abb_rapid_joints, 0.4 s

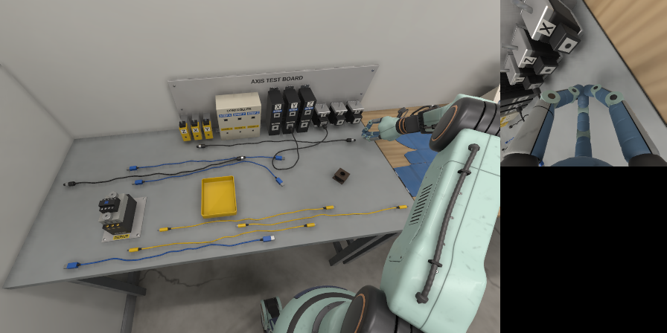R joints 42 59 65 -122 -48 -100, 609 -378 906, 60 23 -77, -72 -26 -64, 0, tips 0 -7 147, 6 4 148, -7 4 147. Torso joints 299. Base. Head -8 54. Camera 43 201 1542, 58 -8 -81, -14 -99 0
MoveAbsJ [42.4,58.6,64.6,-122.4,-48.1,-100.4], vmax, fine, tool0;
g_MoveTo 0.0;
Set_thumb [0.0,-7.2,146.8];
Set_index [5.6,4.4,147.6];
Set_middle [-7.4,3.6,146.6];
Set_torso [298.9];
Set_base [0.0,0.0,0.0];
Set_head [-8.0,53.9];

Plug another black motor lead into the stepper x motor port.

MoveAbsJ [41.3,56.7,69.0,-118.9,-43.9,-99.5], vmax, fine, tool0;
Set_thumb [0.0,-7.2,144.8];
Set_index [3.6,3.4,144.6];
Set_middle [-6.3,3.6,144.6];
Set_base [-0.1,0.3,0.0];
